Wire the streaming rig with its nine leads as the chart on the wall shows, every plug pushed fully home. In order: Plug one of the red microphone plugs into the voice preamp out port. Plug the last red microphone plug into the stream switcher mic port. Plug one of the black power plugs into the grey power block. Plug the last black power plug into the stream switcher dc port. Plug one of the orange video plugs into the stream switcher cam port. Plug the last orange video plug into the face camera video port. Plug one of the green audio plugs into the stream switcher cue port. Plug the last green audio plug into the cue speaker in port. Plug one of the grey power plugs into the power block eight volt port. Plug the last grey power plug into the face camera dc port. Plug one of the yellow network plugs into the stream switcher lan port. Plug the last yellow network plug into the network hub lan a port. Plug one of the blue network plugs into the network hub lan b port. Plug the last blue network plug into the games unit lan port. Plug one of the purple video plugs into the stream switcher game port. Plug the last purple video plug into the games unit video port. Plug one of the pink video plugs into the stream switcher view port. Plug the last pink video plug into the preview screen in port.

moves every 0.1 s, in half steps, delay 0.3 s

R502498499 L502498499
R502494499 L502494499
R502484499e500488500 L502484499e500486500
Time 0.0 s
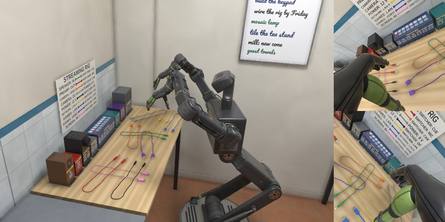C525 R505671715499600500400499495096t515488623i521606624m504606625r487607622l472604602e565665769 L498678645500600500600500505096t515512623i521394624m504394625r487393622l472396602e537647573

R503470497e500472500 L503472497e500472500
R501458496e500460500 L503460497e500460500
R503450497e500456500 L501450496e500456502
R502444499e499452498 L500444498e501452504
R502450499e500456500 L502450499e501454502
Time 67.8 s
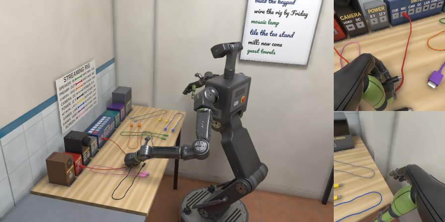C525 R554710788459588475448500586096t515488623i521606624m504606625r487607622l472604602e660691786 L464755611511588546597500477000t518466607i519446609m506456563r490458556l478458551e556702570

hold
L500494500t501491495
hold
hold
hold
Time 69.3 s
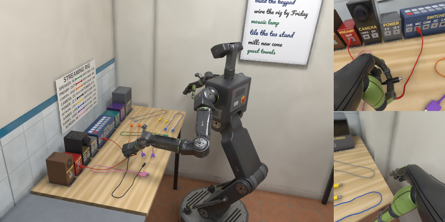C525 R554710788459588475448500586096t515488623i521606624m504606625r487607622l472604602e660691786 L458742615499589546600500503001t518466607i520446609m506455562r490457555l478458551e555696567

L470492522498462500500t502491495i501512493
L468492521498462500500t502490494i501512492
L468494521498462500500
L468494521498462500500t501491495i503511493e454524539
L468496521498462500500
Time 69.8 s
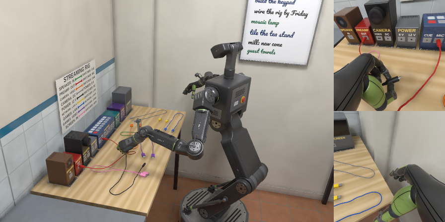C525 R554710789459588475448500586096t515488623i521606624m504606625r487607622l472604602e660691786 L449740621484589542593500537001t519466607i519446609m506455562r490457555l478458551e549704574

L468498521499462498500i502511493
L470500522499464498500
L470500522498464500500
L468502521498462500500
L468502521500462498500
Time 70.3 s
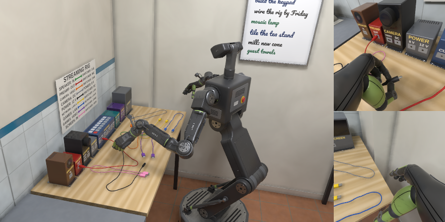C525 R554711789459588475448500586096t515488623i521606624m504606625r487607622l472604602e660691786 L439739626471590532575500567001t519466607i519446609m506455562r490457555l478458551e537712585

L470502522500464498500
L470502522499464498500
L468502521499462498500e449498568
L466504523500464500500
L462512522500470500500
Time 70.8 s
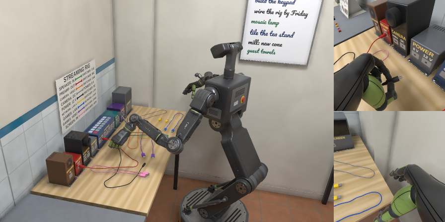C525 R554711789459588475448500586096t515488623i521606624m504606625r487607622l472604602e660691786 L430740631463591520548500588001t519466607i519446609m506455562r490457555l478458551e524716601

L461522520500478498500
L464524512498488500500t500490495i502512492
L472522508t500488494i502514491
L485512503t501486492i503516489
L498504500502500500500t501487493i503515490
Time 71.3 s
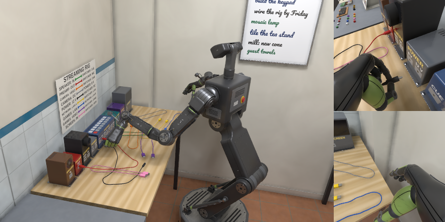C525 R554711789459588475448500586096t515488623i521606624m504606625r487607622l472604602e660691786 L420744636461591509522500598001t519466607i519446609m506455562r490457555l478458551e512715620

L502498499t501489494i502513491
Lt500491495i502511493
hold
hold
hold
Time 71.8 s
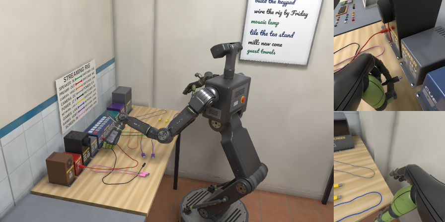C525 R554711789459588475448500586096t515488623i521606624m504606625r487607622l472604602e661691786 L417747637460591509521500598001t518466607i519446609m506455562r490457555l478458551e510713624

hold
hold
L492500498499494498500
L484502498497488493500
L480502499498488491500
L482500500500490492500
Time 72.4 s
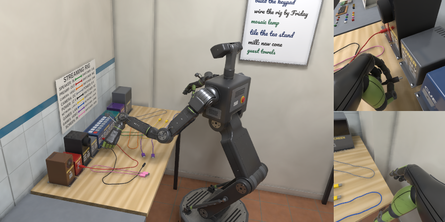C525 R554711789459588475448500586096t515488623i521606624m504606625r487607622l472604602e660691786 L416747637460591509521500598001t518466607i520446609m506455562r490457555l478458551e510713624

L485498501499494496500
L487496501
L489496502
L489496504
L493496503
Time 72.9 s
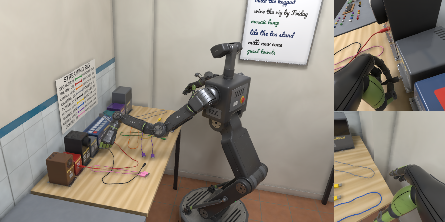C525 R554711789459588475448500586096t515488623i521606624m504606625r487607622l472604602e660691786 L412748637465594504513500599001t518466607i520446609m506455562r490457555l478458551e503708631

L498494501
L498498500t502490495i502513492
L499502498t502488494i502514491
L498502500t502486492i503516489
L496498501t503484491i504517488
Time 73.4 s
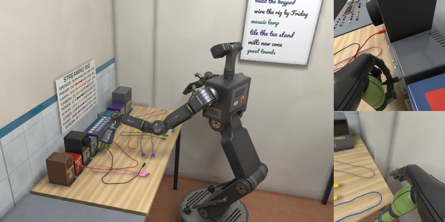C525 R554711789459588475448500586096t515488623i521606624m504606625r487607622l472604602e661691786 L409747637465594504512500599001t518466607i520446609m506455562r490457555l478458551e502706633

L496496501t503483490i504518487
Lt504481488i505520485
L498496500
Lt503481489
Lt504479487i505521484
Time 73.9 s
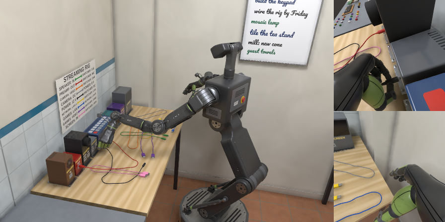C525 R554711789459588475448500586096t515488623i521606624m504606625r487607622l472604602e660691786 L409748637465594504513500599001t517466607i519446609m506455562r490457555l478458551e501705634

L494496501500496500500t504478486i506522483
L489496502500494500500
L487496503500494500500
L485496503501494502500
L483496504501494502500
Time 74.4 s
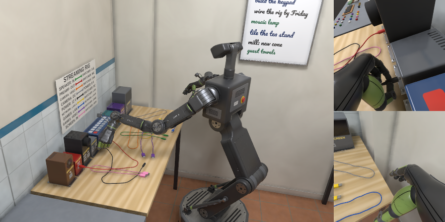C525 R554711789459588475448500586096t515488623i521606624m504606625r487607622l472604602e660691786 L409748637465594504511500599000t517466607i519446609m506455562r490457555l478458551e501705635

L481496504502494500500
L485498505500496500500
L489498504499500504500
L491498502501502513500
L494500501503504523500
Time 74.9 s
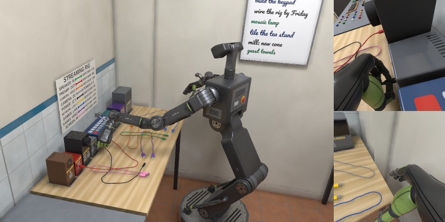C525 R555710789459588475448500586096t515488623i521606624m504606625r487607622l472604602e660691786 L407748638465594502506500600000t515466607i519446609m506455562r490457555l478458551e498700639

L496500499503504530500
L499498498503504530500
L498498500502502519500
hold
hold
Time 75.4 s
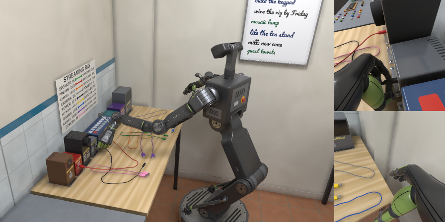C525 R554711789459588475448500586096t515488623i521606624m504606625r487607622l472604602e660691786 L406748638453588503507500600000t515466607i519446609m506455562r490457555l478458551e502707635

Lt504483490i504518488
Lt501494497i501507497
Lt500501500i500499500
Lt501504500i500497500
Lt501506500i500496499
Lt501510501i499489498m500501505r500501504l501502504
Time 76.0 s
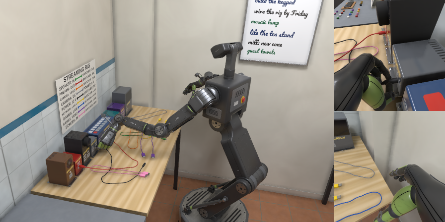C525 R554711789459588475448500586096t515488623i521606624m504606625r487607622l472604602e660691786 L406748638446584504508500600000t515466607i519446609m506455562r490457555l478458551e505710632

Lt502505500i499489498m500502507l500501503
Lt502499499i499494499m500501508r500502507l501502506
L503494497i499500500m500500506r500501503l500500503
L507480497i500502500m500500505r500500502l500500503
L513462495500502500500r500500502l500500502
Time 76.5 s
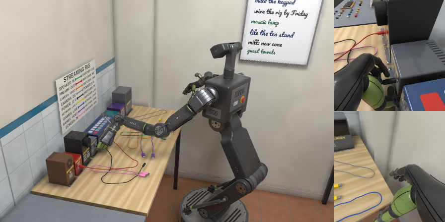C525 R554711789459588475448500586096t515488623i521606624m504606625r487607622l472604602e661691786 L405748638446584504508500600015t516475607i518435608m506456566r490458559l478460554e505709632

L524452483500510500500e515510452
L538452470500520500500m500500501r500500502e526514424
L547460457500528500500r500500502l501500501
L553466451500534498500
L553470449500538498500
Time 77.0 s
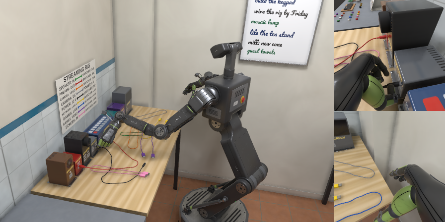C525 R554711789459588475448500586096t515488623i521606624m504606625r487607622l472604602e661691786 L408741637446584506511500599011t517471606i517435608m506457574r490459564l478460558e506711627

L551472450499538498500r500500501
L550474452498538500500
L552474453498538500500
L552472453499538498500e565476416
L552472453500538498500e564474427
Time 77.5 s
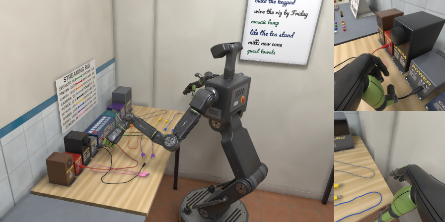C525 R554711789459588475448500586096t515488623i521606624m504606625r487607622l472604602e661691786 L421733625451585521541500591011t517471606i517435608m506457574r490459566l479461559e520713601

L553474451500538500500e570476438
L553478451498538500500
L550482452498538500500
L550490452498538500500
L552502453498538500500
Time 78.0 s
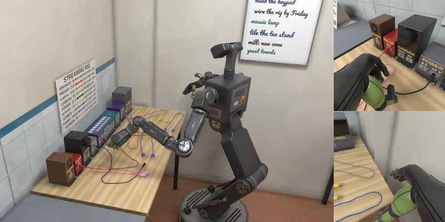C525 R554710789459588475448500586096t515488623i521606624m504606625r487607622l472604602e660691786 L435726613463585536570500571011t517471606i517435608m506457574r490459566l479460559e537707580

L552512453498538500500
L550518452498538500500
L550522454498536500500
L550526454498536500500
L550526454498538500500e530498497
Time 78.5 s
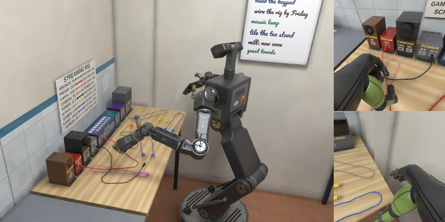C525 R554710789459588475448500586096t515488623i521606624m504606625r487607622l472604602e660691786 L450726601478586545591501542011t517471606i517435608m506457574r490459566l479460559e555702571

L550524454498538500500e519514508
L551524456498540500500e512514509
L549524456498540500500e508502502
L549526456498538500500e501496496
L547524457498536501500e497494495
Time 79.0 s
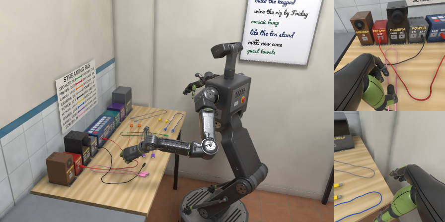C525 R554710788459588475448500586096t515488623i521606624m504606625r487607622l472604602e660691786 L464732588494587549599501510011t517471606i517435608m506457574r490459566l479460559e565700569

L542520462498532501500
L531514472498526500500
L523510483498518500500
L512504493
L505500497498502500500
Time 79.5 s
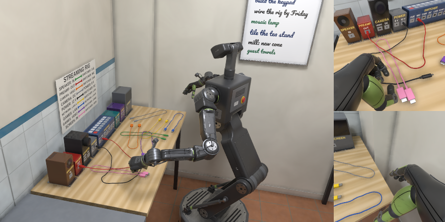C525 R554710788459588475448500586096t515488623i521606624m504606625r487607622l472604602e660691786 L477739576510588547597502477011t517471606i517435608m506457574r490459566l479460559e566700569

hold
L500498502
hold
hold
hold
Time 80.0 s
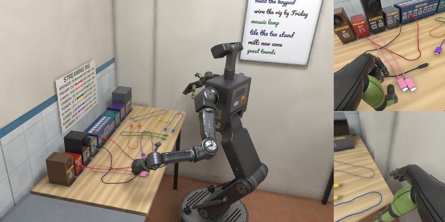C525 R554710788459588475448500586096t515488623i521606624m504606625r487607622l472604602e660691786 L480741573514588545595501469011t517471606i517435608m506457574r490459566l479460559e565699568

L499500504
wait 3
Re496514493
Re488540483
Re478560472
R500500500e471568465
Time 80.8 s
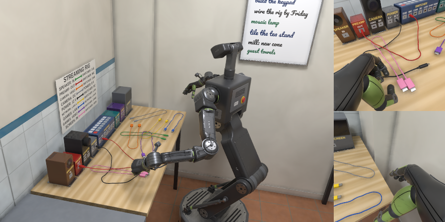C525 R554710788459588475448500586096t515488623i521606624m504606625r487607622l472604602e660691786 L480741574514588545595501469011t517471606i517435608m506457574r490459566l479460559e565699568

Re464568459
Re459566456
R500500502e454564452
Re448560451
Re444556448
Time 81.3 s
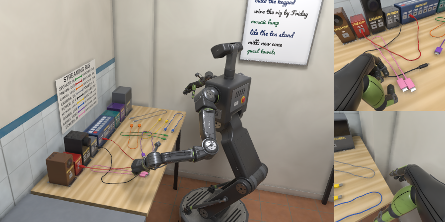C525 R554710788459588475448500586096t515488623i521606624m504606625r487607622l472604602e654706778 L480741574514588545595501469011t517471606i517435608m506457574r490459566l479460559e565699568

R500498502e438550447
Re436542446
R500500502500498500500e435536444
Re443526452
R500500502
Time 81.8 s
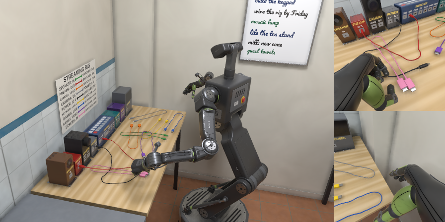C525 R554710788459588475449500586096t515488623i521606624m504606625r487607622l472604602e640721764 L480741574514588545595501469011t517471606i517435608m506457574r490459566l479460559e565699568

hold
hold
B500499500
B504492500
B512479500
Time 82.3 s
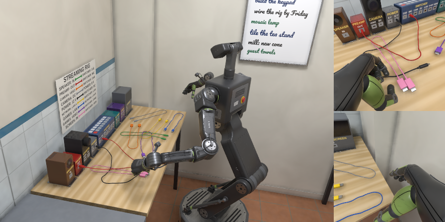C525 R554710788459588475448500585096t515488623i521606624m504606625r487607622l472604602e630727755 L480741574514588545595501469011t517471606i517435608m506457574r490459566l479460559e565699568

B520465500
B524456500
B525454500
B523459500
B517469500
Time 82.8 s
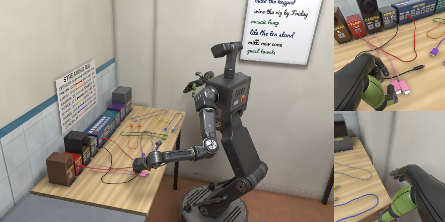C525 R556710796459588476448500585096t515488623i521606624m504606625r487607622l472604602e632727765 L481742581514588545595501469011t517471606i517435608m506457574r490459566l479460559e568699577

B509484500
hold
hold
hold
hold
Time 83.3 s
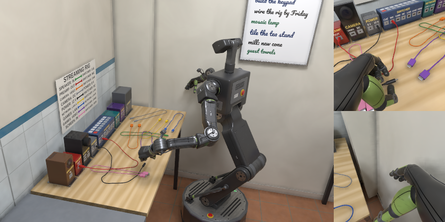C525 R561711820459588474448501585096t515488623i521606624m504606625r487607622l472604602e636727785 L486740605514589544595501469011t517471606i517435608m506457574r490459566l479460559e571699598

hold
hold
hold
hold
hold
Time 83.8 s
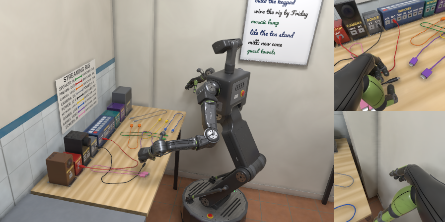C525 R561710818459588475448500585096t515488623i521606624m504606625r487607622l472604602e636727785 L486741603514588545595501469011t517471606i517435608m506457574r490459566l479460559e571699598

L500500502t500501500i500499500
L492514506
L484530509
L477542509
L475548509500498498500
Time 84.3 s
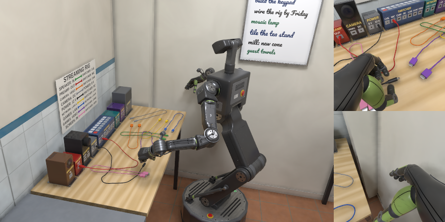C525 R560710818459588475448500585096t515488623i521606624m504606625r487607622l472604602e636727785 L486741603514588545595501469011t517471606i517434608m506457574r490459566l479460559e571699598

L477546509
L484540509
L493534504
L500528502
L501516502
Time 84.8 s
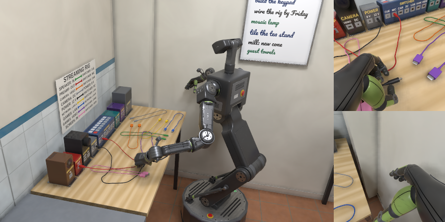C525 R560710818459588475448500585096t515488623i521606624m504606625r487607622l472604602e636727785 L480752605514588545595500470012t517472606i517434608m506457574r490459566l479460559e564703601

hold
L502504500498500500500
Lt500500502
Lt499496501i500504500
L501502502i500504501
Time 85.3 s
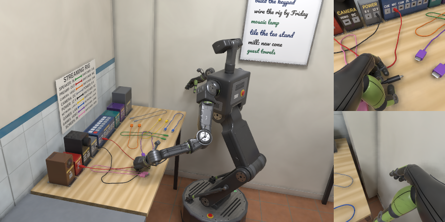C525 R561710818459588475448500585096t515488623i521606624m504606625r487607622l472604602e636727785 L479758605514588545595501470012t518472605i518434607m506457574r490459566l479460559e562705602

L501502502i500505500
Lt499497500i500505500
Li501505500
Lt499498500i500505500
Lt499497500i500505500
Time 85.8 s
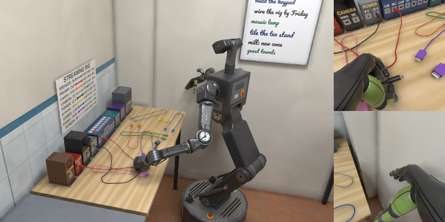C525 R561710818459588475448500585096t515488623i521606624m504606625r487607622l472604602e636727785 L479758605514588545595500470007t518469606i518437608m506457574r490459566l479460559e562705602

Li500505500
Lt500498499i501502499
L504500501t501491496i502508495m500500497r500500498l500500498
L504486501t502485491i503514490r500500497
L501466502t502484491i503515490m500500497l501500497
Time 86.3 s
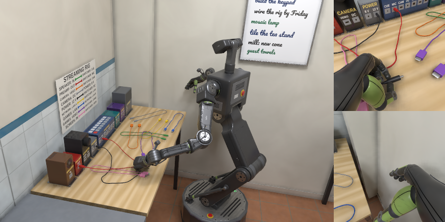C525 R561710818459588475448500585096t515488623i521606624m504606625r487607622l472604602e636727785 L479758605514588545595500470002t518466606i518443608m506457574r490459566l479460559e562705602

L501452502t501486493i502513492m500500497r500500497
L501448506500498500500t500491496i501509495m500500497r500500497l501499498
L492446515500490500500t501493497i502508496m500500497l500500498
L485448527500484500500m500500497r500500497l500500498
L476458542500474500500m500500497l500500498e522494495
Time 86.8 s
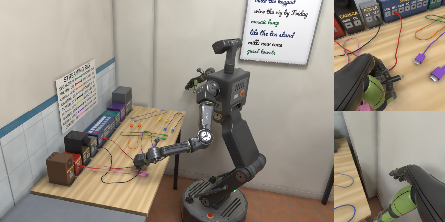C525 R560710818459588475448500585096t515488623i521606624m504606625r487607622l472604602e636727785 L479752605514588545595500470000t518465605i519444607m506457570r490460563l479460556e564703601

L471474553498466500500
L468482558498464500500i500508496m500500497r500499497l500499498
L466486558498464500500
L466488558500462500500m500499498l500499498
L466488560500462500500t501491496i502509495r500499499l500499499
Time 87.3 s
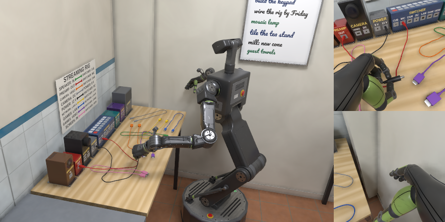C525 R560710818459588475448500585096t515488623i521606624m504606625r487607622l472604602e636727785 L474742614506589546599500488000t518465606i520444608m507457566r490460559l479460553e569701599

L468486560500462500500m500499499
L468486558498462500500t501489495i502510494r500498499
L468488558498462500500t501491496i500509495
L466490558498462500500t501489494i500511494
L466492558498462500500t502488493i501512493
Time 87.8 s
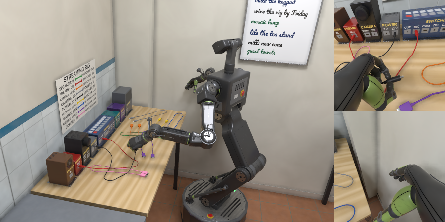C525 R560710818459588475448500585096t515488623i521606624m504606625r487607622l472604602e636727785 L464739629491589544598499522000t518465606i520444608m507455563r490458556l478458551e568704601

L466494558498464500500t503486492i503513492
L466498558498464500500t503484491i503515490
L468502558498462500500t502485491i501514490
L468506558498462500500t502487493i503512492
L468506558499462498500t501489494i502511493
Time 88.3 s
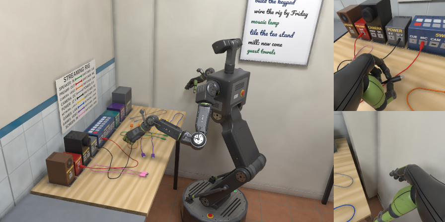C525 R560710818459588475448500585096t515488623i521606624m504606625r487607622l472604602e636727785 L454737644477590537584499554000t518465606i520444608m507455563r490457556l478458551e555713611

L468506558499464498500t501493496i501507496l500500499
L468506558500464500500
L468506558500464500500
L468506560499462498500t501492496
L468506560499464498500l501500501
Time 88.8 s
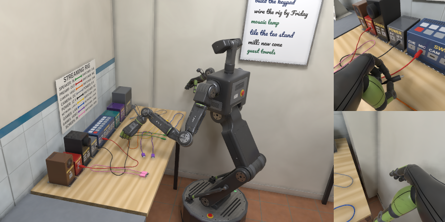C525 R560711818460588475448500585096t515488623i521606624m504606625r487607622l472604602e636727785 L444739659467591526561500579000t518465606i519444608m507455563r490457556l478458551e539720629

L466508558500466498500
L462516549500470500500
L460524540498478500500
L465526525500488500500t501491496i502508495
L473522510t501489495i502510494
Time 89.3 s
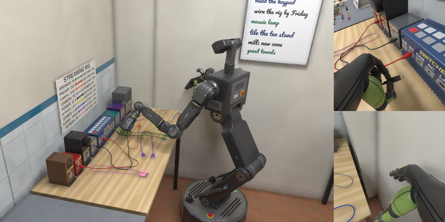C525 R560711818460588475448500585096t515488623i521606624m504606625r487607622l472604602e636727785 L435741674462591513531499595000t518465606i519444608m507455563r490457556l478458551e524720654

L487512503t502487494i503512493
Lt502488494i502511493
Lt501492496i501507495
hold
hold
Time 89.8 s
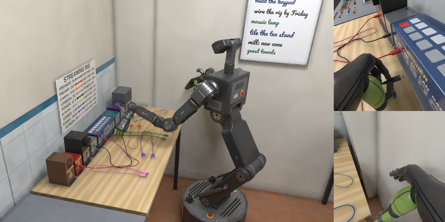C525 R560711818459588475448500585096t515488623i521606624m504606625r487607622l472604602e636727785 L426747680461591509521500598000t518465606i519444608m507455563r490457556l478458551e518716665

hold
hold
L503496497
hold
hold
hold
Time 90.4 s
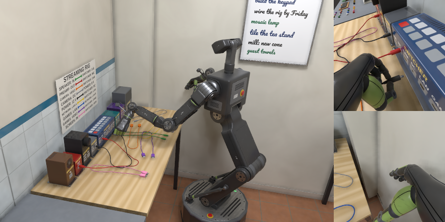C525 R560711818460588475448500585096t515488623i521606624m504606625r487607622l472604602e636727785 L426747680460591509521500598000t518465606i519444607m507455563r490457556l478458551e518716665

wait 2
L494498501500500502500
L487500501499498504500
L485502501
L485500503501498504500
L485498501
L487496503
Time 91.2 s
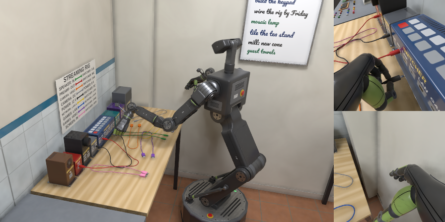C525 R560711818459588475448500585096t515488623i521606624m504606625r487607622l472604602e636727785 L425748679459591508520500598000t518465606i519444607m507455563r490457556l478458551e517716666

L489496504
L489496504
hold
L498494501
L500498500t502491496i502510495
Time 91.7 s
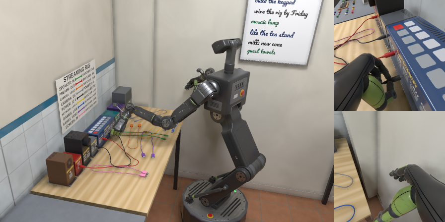C525 R560711818459588475448500585096t515488623i521606624m504606625r487607622l472604602e636727785 L420748680458590508520500598000t518465606i519444607m507455563r490457556l478458551e515714668

L498502500t502489495i502511494
L496502499t503487493i503513492
L496496501t502485492i503514491
Lt503484491i504516490
Lt503483490i504516489
